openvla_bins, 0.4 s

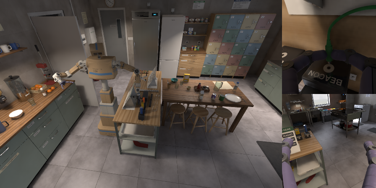R -968 -113 1724, 84 36 -41, -54 59 -60, 126, tips 0 -74 146, 0 74 147. L -32 163 2009, 7 97 22, 14 -23 96, 5, tips 0 11 129, 0 -11 130. Base. Camera 1324, -2 -82 -58

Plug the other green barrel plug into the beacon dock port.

128 128 128 128 128 128 255 128 128 128 128 128 128 136 130 126 128 128 128 0 128 128 128 128 128 128 128 128 128
